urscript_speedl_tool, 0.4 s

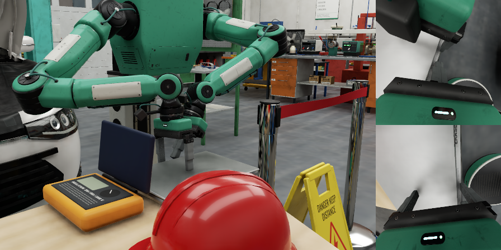R -34 327 998, 7 99 -8, -66 10 75, 110. L -36 330 1083, -37 81 -46, -78 0 63, 0. Camera 1109, 0 22 98, 100 0 0

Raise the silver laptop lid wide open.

speedl(in_tool([-0.001, -0.026, -0.004, 0.02, 0.00, 0.00]), a=5) # right
rq_move(1) # right
speedl(in_tool([-0.003, 0.000, 0.007, 0.00, 0.00, 0.00]), a=5) # left
rq_move(254) # left
